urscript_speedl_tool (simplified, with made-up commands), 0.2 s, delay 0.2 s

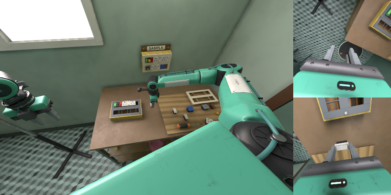R 43 598 463, 0 100 -1, -13 1 99, 43. L -434 397 212, -1 100 -1, 92 1 40, 48. Base. Head -24 49. Camera 713, 0 75 66, 100 0 0

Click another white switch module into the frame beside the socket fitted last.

right: speedl(in_tool([0.196, 0.110, 0.007, 0.00, 0.00, 0.00]), a=5)
right: rq_move(176)
left: speedl(in_tool([0.000, 0.000, 0.000, 0.00, 0.00, 0.00]), a=5)
left: rq_move(143)
set_base([0.000, 0.000, 0.00])
set_head([0.00, 0.00])
